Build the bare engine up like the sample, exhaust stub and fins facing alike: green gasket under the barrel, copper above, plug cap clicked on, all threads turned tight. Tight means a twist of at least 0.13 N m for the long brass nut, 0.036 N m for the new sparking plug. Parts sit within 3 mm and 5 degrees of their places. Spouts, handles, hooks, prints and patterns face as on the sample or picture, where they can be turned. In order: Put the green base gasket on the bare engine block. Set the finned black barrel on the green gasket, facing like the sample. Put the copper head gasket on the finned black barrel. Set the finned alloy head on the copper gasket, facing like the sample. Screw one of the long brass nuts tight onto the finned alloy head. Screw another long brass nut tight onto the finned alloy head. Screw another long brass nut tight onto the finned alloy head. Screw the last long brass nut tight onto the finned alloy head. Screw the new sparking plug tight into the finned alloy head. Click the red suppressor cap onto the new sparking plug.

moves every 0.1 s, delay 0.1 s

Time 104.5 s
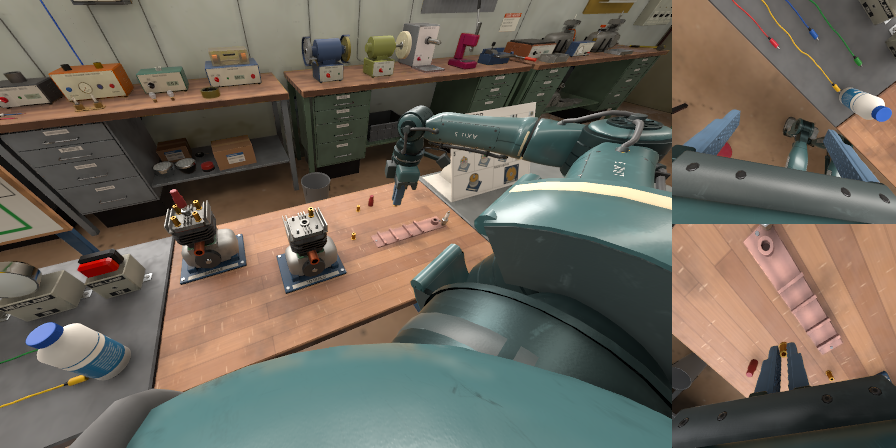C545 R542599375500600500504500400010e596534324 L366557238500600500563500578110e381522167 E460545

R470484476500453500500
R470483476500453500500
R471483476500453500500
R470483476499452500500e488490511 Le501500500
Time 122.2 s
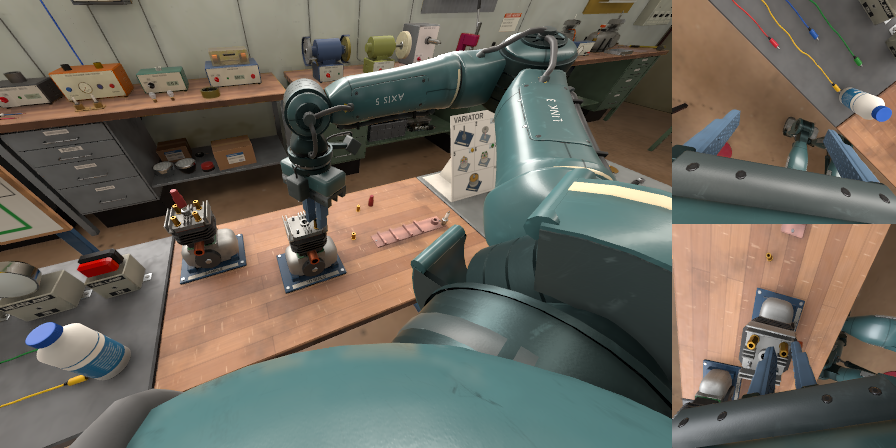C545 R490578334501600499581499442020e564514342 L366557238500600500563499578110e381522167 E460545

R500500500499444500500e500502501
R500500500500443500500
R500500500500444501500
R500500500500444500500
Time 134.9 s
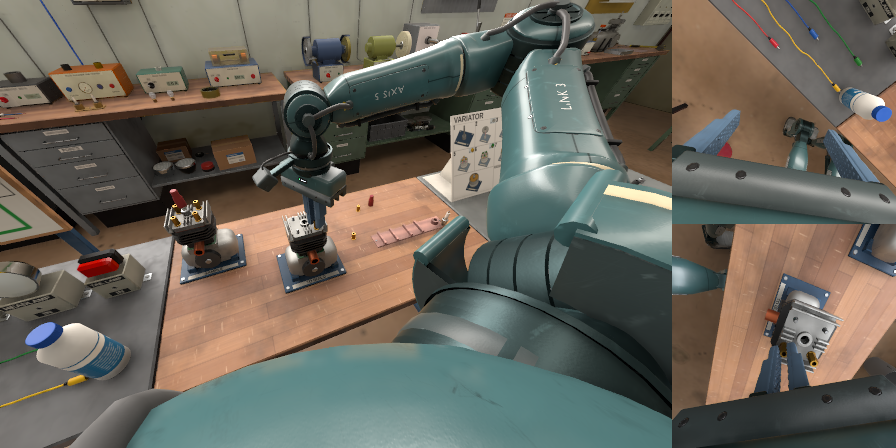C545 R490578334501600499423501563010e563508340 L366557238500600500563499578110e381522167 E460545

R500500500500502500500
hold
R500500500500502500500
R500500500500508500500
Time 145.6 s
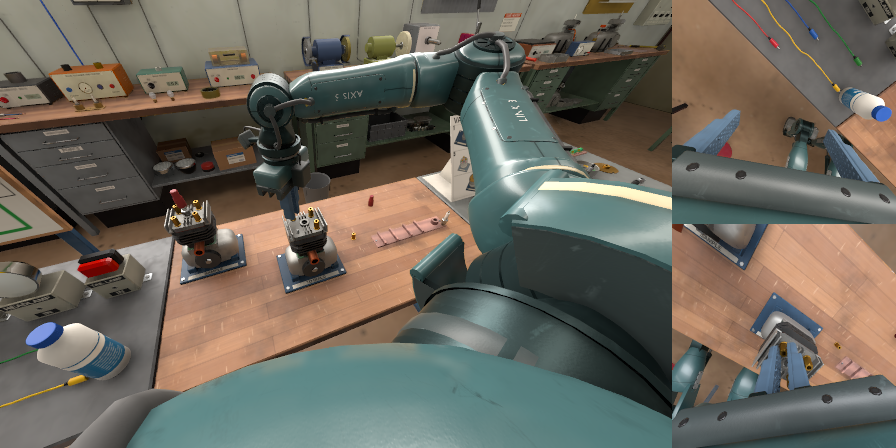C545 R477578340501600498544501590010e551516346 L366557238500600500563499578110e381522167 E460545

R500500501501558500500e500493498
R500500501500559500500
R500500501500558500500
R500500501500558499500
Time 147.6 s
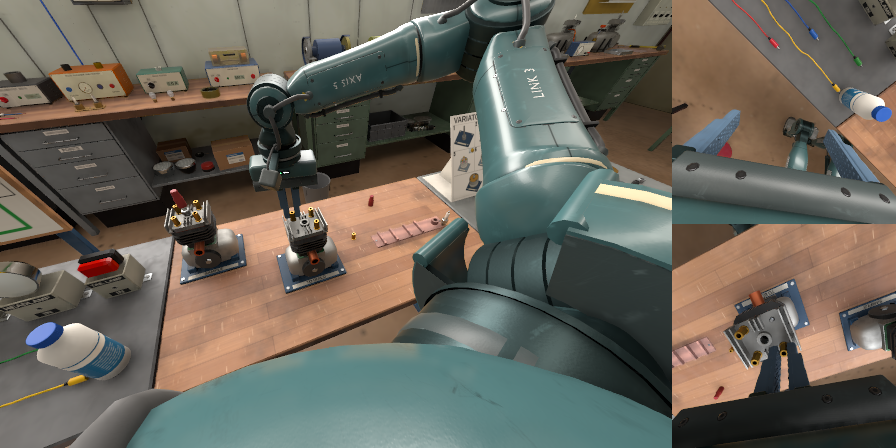C545 R477578340500600499401500490010e550503342 L366557238500600500563499578110e381522167 E460545

R501500500500558499500
R501500500500558499500
R500500500500558499500
R500500500500557499500
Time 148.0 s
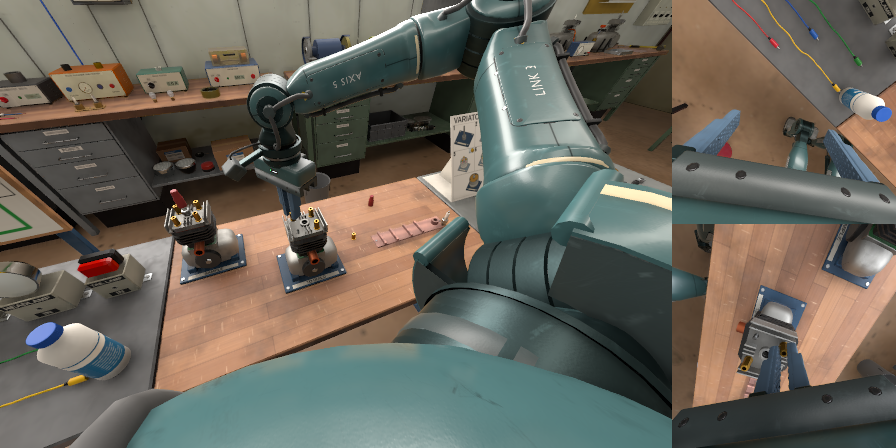C545 R477578340501600499426501567010e549502341 L366557238500600500563499578110e381522167 E460545

R500500500500550500500e497489495
R500500499500540499500e492476489
R500500500500524499500e491477489
hold
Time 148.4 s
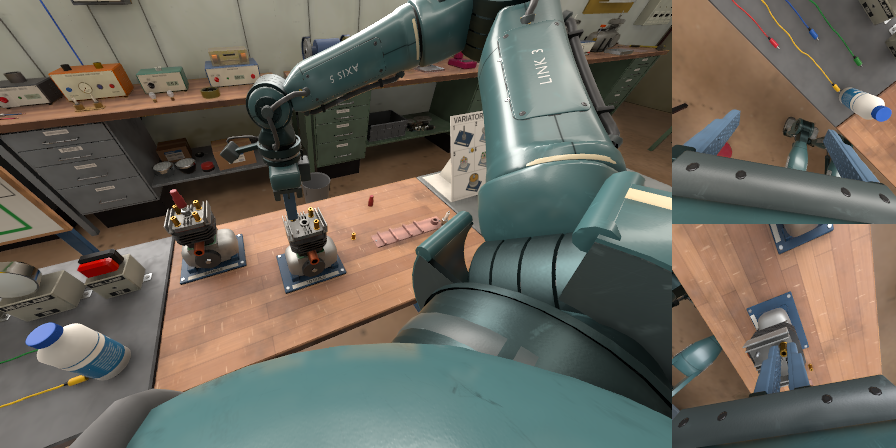C545 R477578340501600499482501598010e547497339 L366557238500600500563499578110e381522167 E460545

hold
R500500500500500500500
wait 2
R500500500500498500509
R500500500500494500500
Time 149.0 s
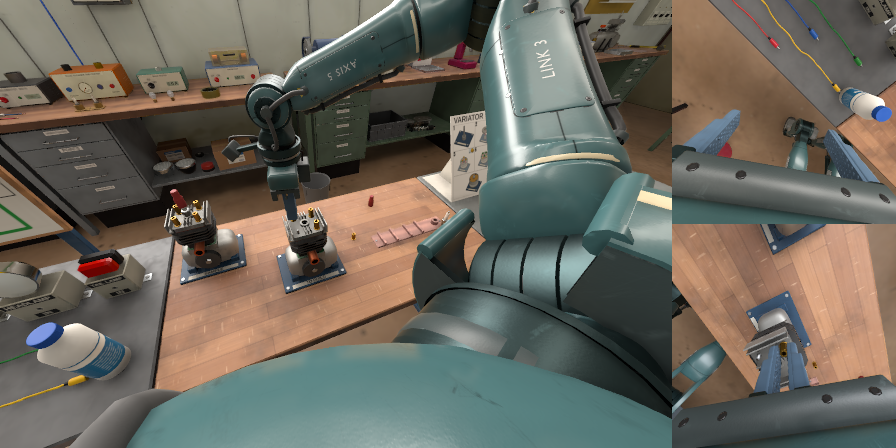C545 R477578340501600499485501599010e546494337 L366557238500600500563499578110e381522167 E460545

R500500500500486500500
R500500500500476500500e506514507
R500500500499462501500e509525512
R500500500499450500500
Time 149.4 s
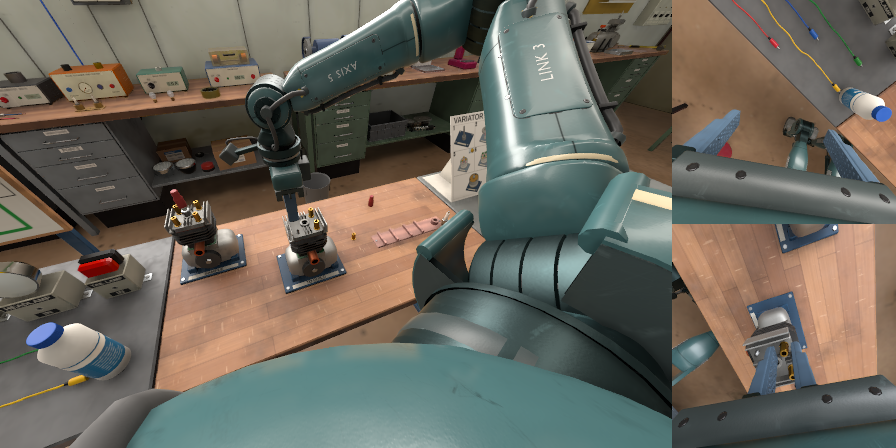C545 R477578340501600499466501594019e547496339 L366557238500600500563499578110e381522167 E460545

R500500500500445500500
R500500500500443501500
R500500500500444501500
R500500500500444501500
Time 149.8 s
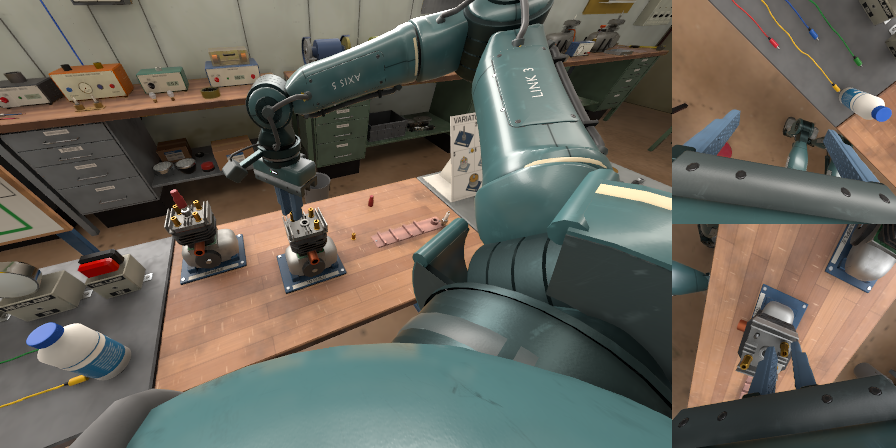C545 R477578340501600499411501546019e549504342 L366557238500600500563499578110e381522167 E460545

R500500500500443500500
R500500500500444500500e501505502
R500500500500444500500
R500500500500444501500
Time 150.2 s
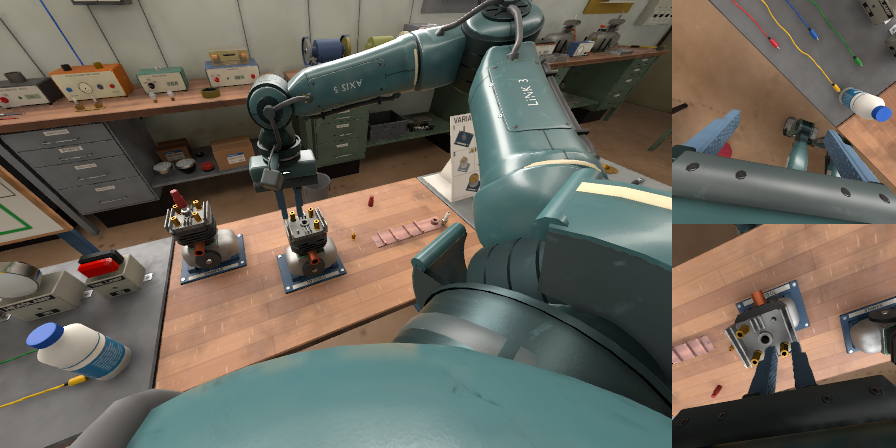C545 R477578340501600499406501467019e550507343 L366557238500600500563499578110e381522167 E460545

R500500500500443501500
R500500500500444500500e501504501
R500500500500443500500
R500500500500444500500
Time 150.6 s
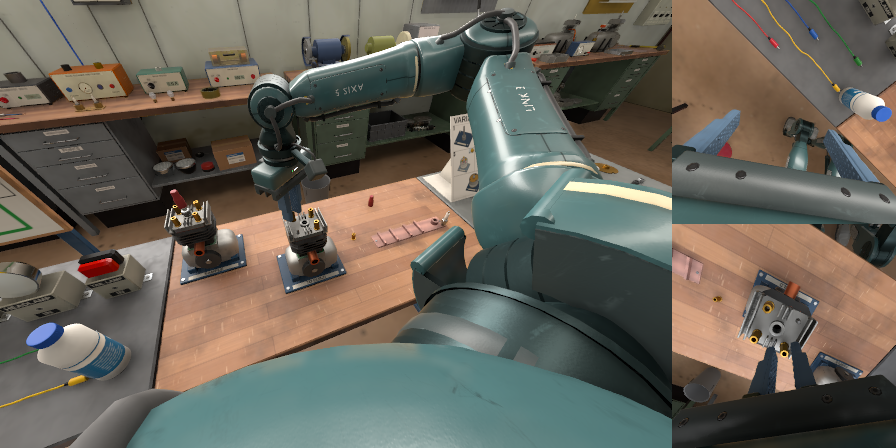C545 R477578340501600499459500409019e551510344 L366557238500600500563499578110e381522167 E460545

R500500500500444500500e501506502
R500500500500444500500
R500500500499444501500e501504501
R500500500499444501500
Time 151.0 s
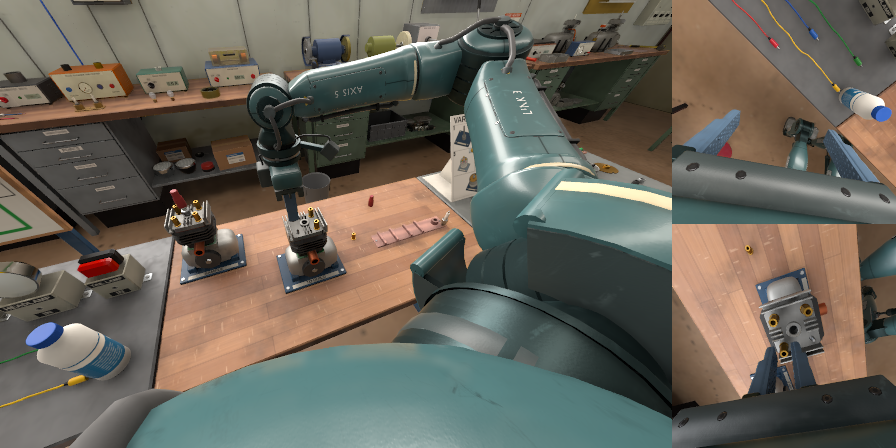C545 R477578340501600500537499407019e551512345 L366557238500600500563499578110e381522167 E460545

R500500500500444500500
R500500500500443500500e500503501
R500500500500443500500
R500500500500444501500
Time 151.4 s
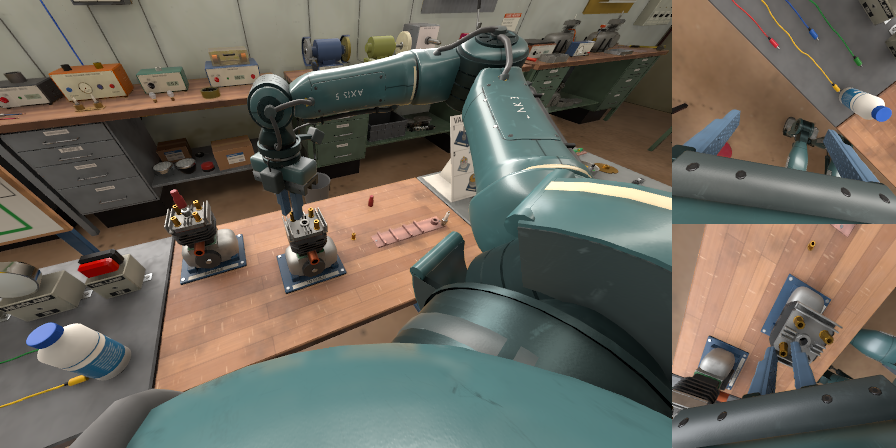C545 R478578340501600499593498463019e551514345 L366557238500600500563499578110e381522167 E460545

R500500500500443501500
R500500500500444500500e500504501
R500500500500444500500
R500500500500444500500e499501500
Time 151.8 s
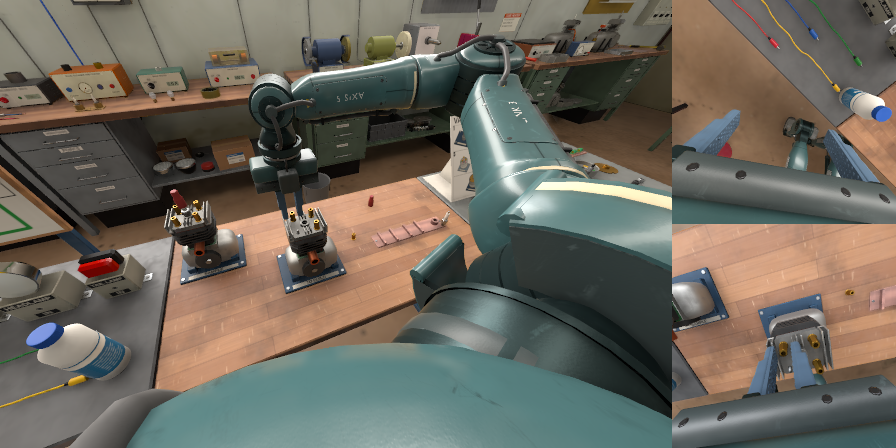C545 R477578340501600499591500542019e551517346 L366557238500600500563499578110e381522167 E460545

R500500500500443500500
R500500500500445500500
R500500500500455500500
R500500500500467500500
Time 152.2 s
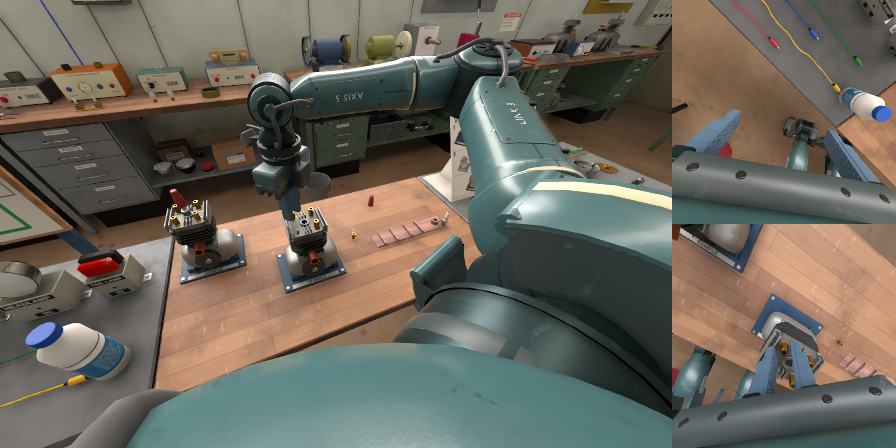C545 R477578340501600499533501594019e551518346 L366557238500600500563499578110e381522167 E460545

R500500500500482500500
hold
hold
R500500500500500500494
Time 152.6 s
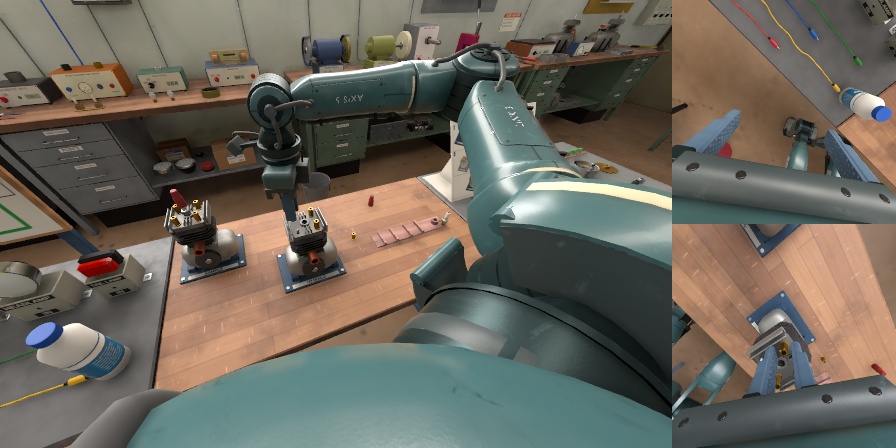C545 R478578340501600499503501600019e551519346 L366557238500600500563499578110e381522167 E460545

hold
R500500500500500500495
hold
R500500500500500500497
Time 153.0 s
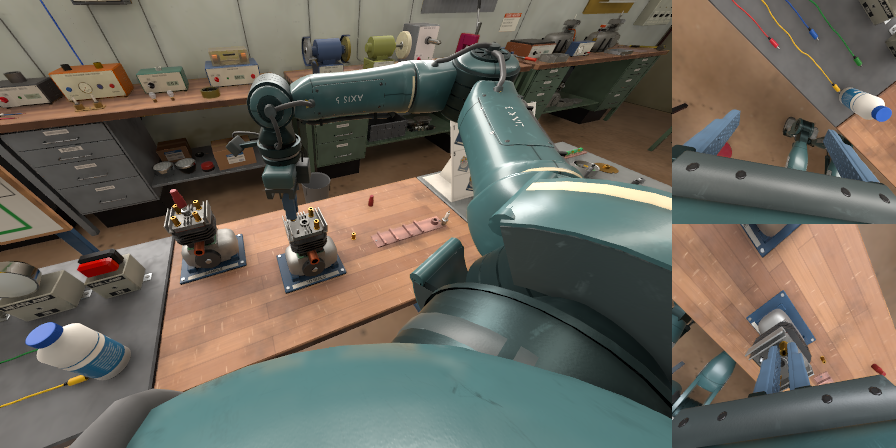C545 R478578340501600499502501600011e551519346 L366557238500600500563499578110e381522167 E460545

hold
R500500500500502500497e500495499
R500500500500511500500
R500500500500523500500
R500500500500539500500
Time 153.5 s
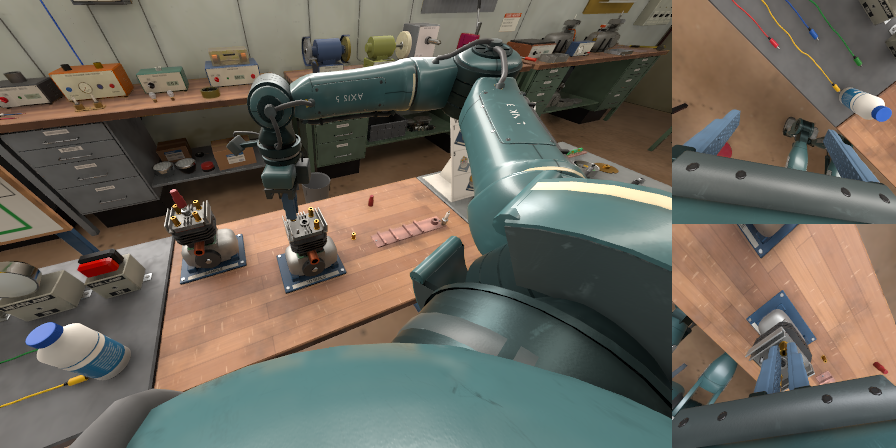C545 R478578340501600499508501600010e551517346 L366557238500600500563499578110e381522167 E460545

R500500500500550500500
R500500500500555500500e500495499
R500500500500556500500
R500500500500556500500
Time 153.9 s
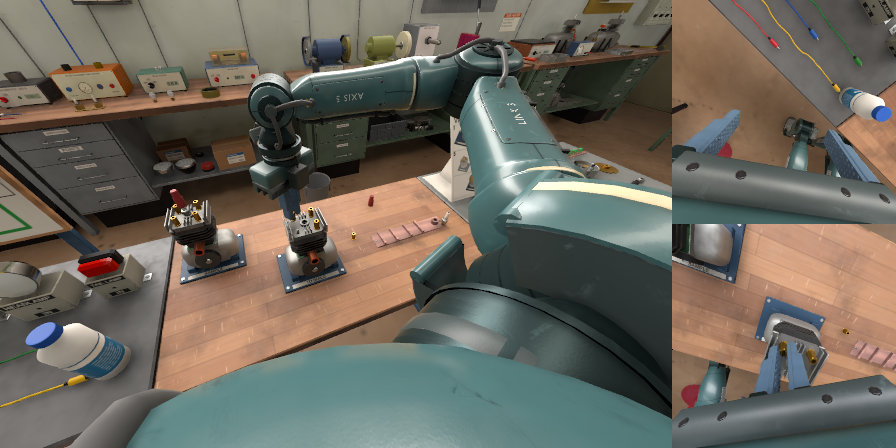C545 R477578340501600499567500574010e551517346 L366557238500600500563499578110e381522167 E460545

R500500501500556499500
R500500501500556499500e499495499
R500500501500557499500
R500500501500556500500e500493498
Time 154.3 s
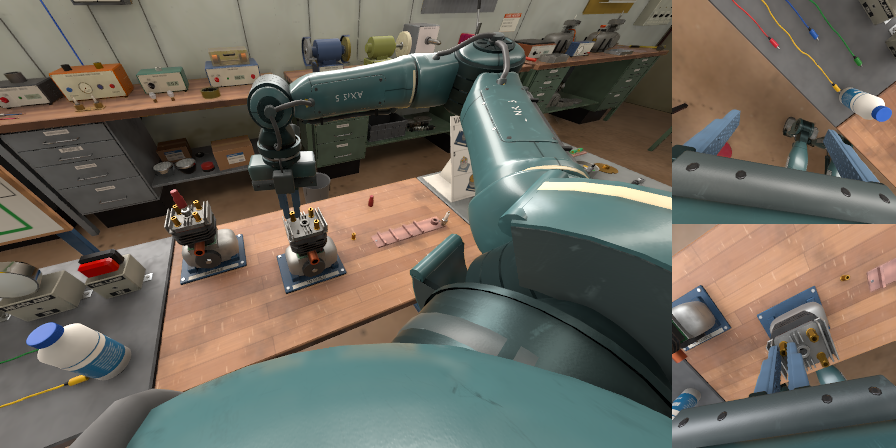C545 R477578340501600499600499503010e551516346 L366557238500600500563499578110e381522167 E460545

R501500501501556500500
R501500501501556499500
R501500501500556499500
R501500500500556499500e499493498
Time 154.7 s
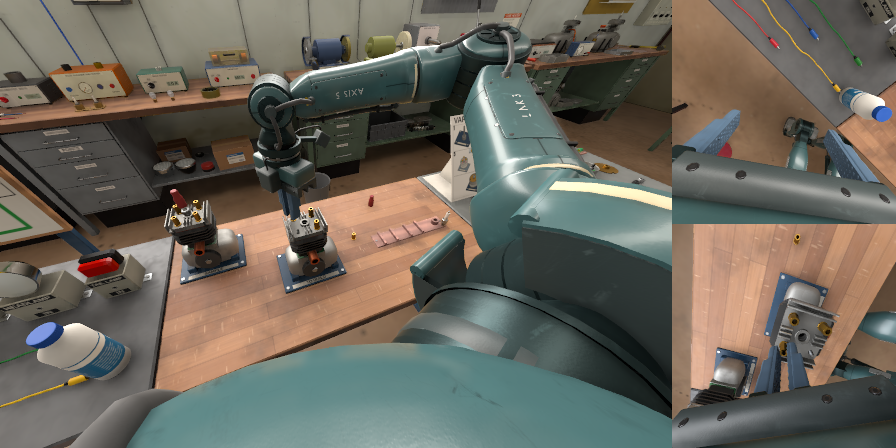C545 R477578340501600499571499430010e551513345 L366557238500600500563499578110e381522167 E460545

R501500500500557499500
R501500500500556499500
R501500500500556499500
R501500500500557499497e499492498
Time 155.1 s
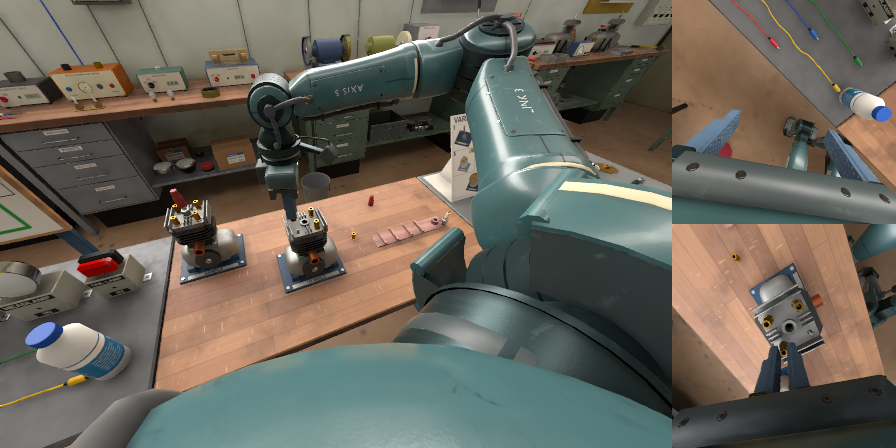C545 R477578340500600499499499400010e551511344 L366557238500600500563499578110e381522167 E460545

R501500500500556499500
R501500500500556499500
R501500500500556499500
R501500499500557499500e499491497
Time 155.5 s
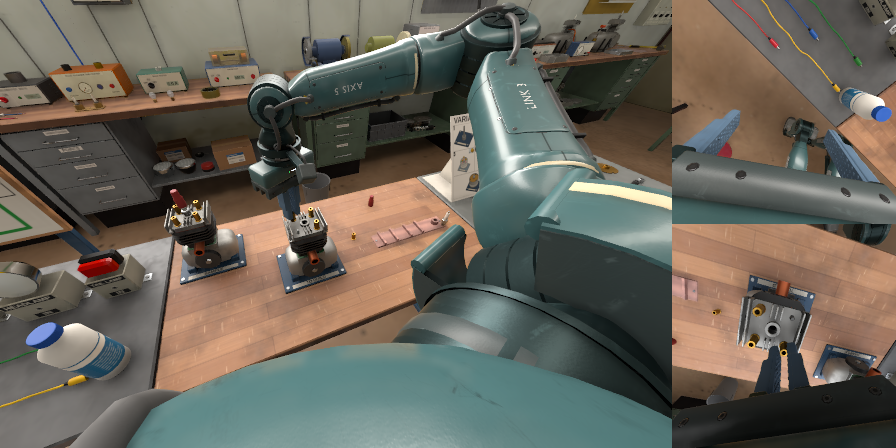C545 R477578340501600499427500432010e551509344 L366557238500600500563499578110e381522167 E460545

R501500499500557499500
R501500499500556499500
R501500499500555499500
R501500499500556499500e498491497
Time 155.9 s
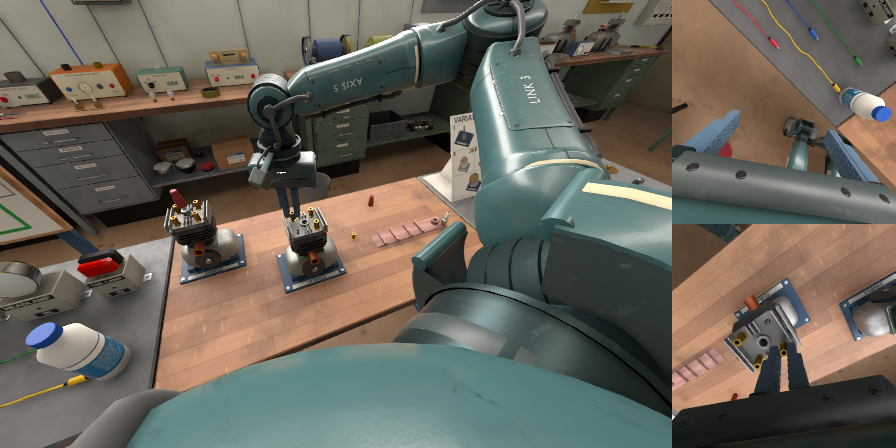C545 R477578340501600499400501506010e550506343 L366557238500600500563499578110e381522167 E460545

R500500499500557499500
R500500499500557499500
R500500499500554500500e498491496
R500500500500545500500
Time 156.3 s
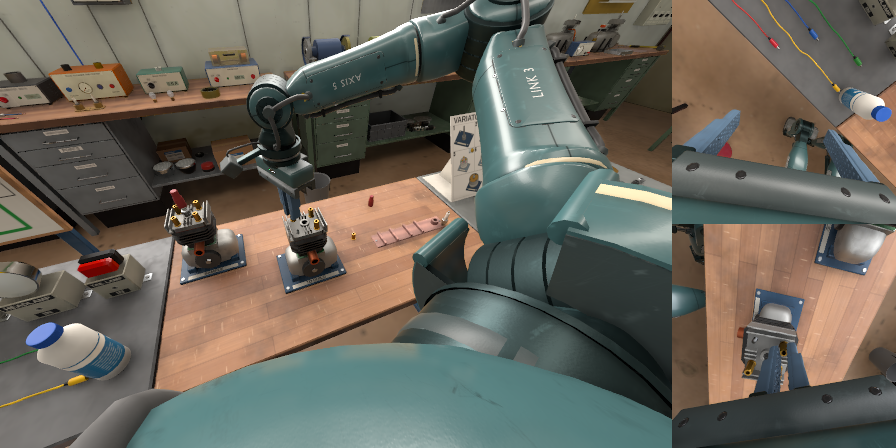C545 R477578340501600499436501577010e549503342 L366557238500600500563499578110e381522167 E460545

R500500500500533500500
R500500500500518500500
hold
R500500500500501500500
